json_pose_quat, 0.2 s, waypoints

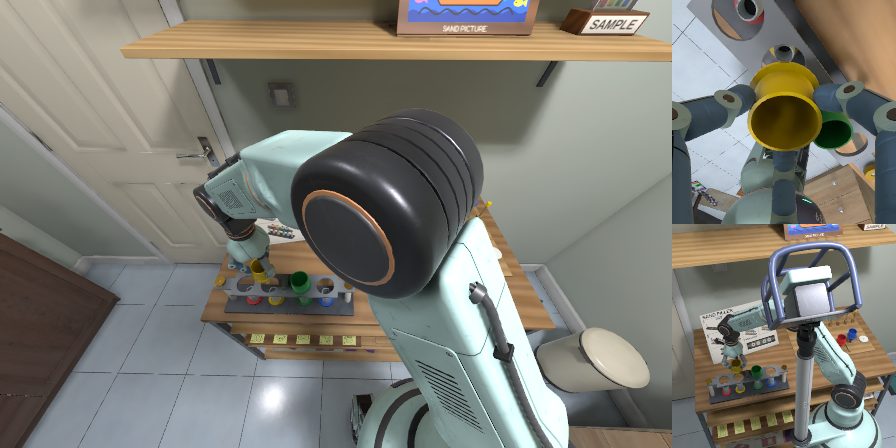R 347 413 236, 0 0 -100, 33 -95 0, 47, tips 0 -31 146, 27 16 146, -28 16 146. Base. Head 0 50. Camera 46 210 768, 64 0 -77, 0 -100 0
{"arm": {"position": [0.347, 0.413, 0.236], "rotation": [0.001, 0.986, 0.165, -0.002], "gripper": 0.047, "thumb": [0.000, -0.031, 0.146], "index": [0.027, 0.016, 0.146], "middle": [-0.028, 0.016, 0.146]}, "base": [0.000, 0.000, 0.000], "head": [0.000, 0.871]}

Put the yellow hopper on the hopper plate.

{"arm": {"position": [0.347, 0.413, 0.232], "rotation": [-0.001, 0.986, 0.166, 0.001], "gripper": 0.033, "thumb": [0.000, -0.025, 0.145], "index": [0.020, 0.011, 0.144], "middle": [-0.020, 0.012, 0.144]}, "head": [-0.003, 0.870]}
